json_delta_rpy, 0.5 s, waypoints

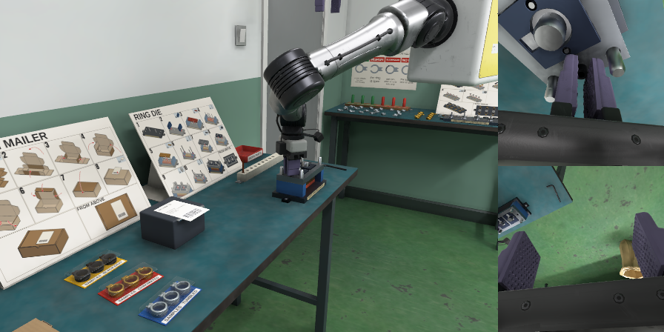R 598 -170 1394, 0 0 -100, 0 -100 0, 94. L 320 346 892, 0 0 -100, -91 41 0, 11. Base. Camera -418 1217 1271, 69 -65 -31, -68 -73 0

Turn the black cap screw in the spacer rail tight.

{"right": {"position": {"x": -0.3, "y": 0.2, "z": -0.2}}, "left": {"position": {"x": -0.7, "y": 0.6, "z": 0.0}, "rotation": {"roll": 0.0, "pitch": 0.0, "yaw": -67.0}, "grip": 0.00}, "base": {"forward": 0.0, "left": 0.1, "turn_left": 0.0}}
